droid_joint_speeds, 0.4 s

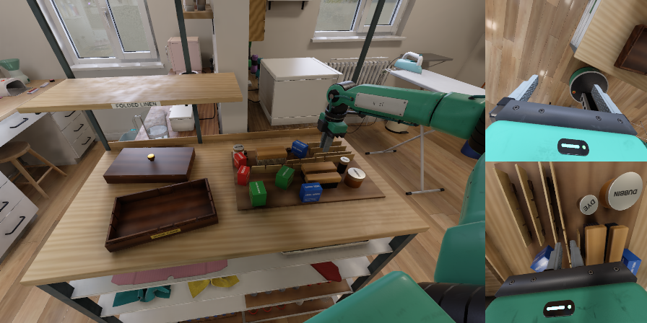R joints 113 67 -123 79 -78 81 112, 601 -571 97, 0 2 -100, -97 23 0, 17. L joints 138 68 -123 104 109 -98 32, 513 437 268, 0 0 -100, 0 -100 0, 110. Torso joints 623. Base. Head -23 39. Camera 134 -34 545, 71 -30 -63, -38 -92 0

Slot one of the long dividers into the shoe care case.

[-0.02, 0.00, 0.00, -0.01, 0.00, -0.02, 0.00, 0.85, 0.00, 0.00, 0.00, 0.00, 0.00, 0.00, 0.00, 0.00, 0.000, 0.000, 0.000, 0.000, 0.00, 0.00]
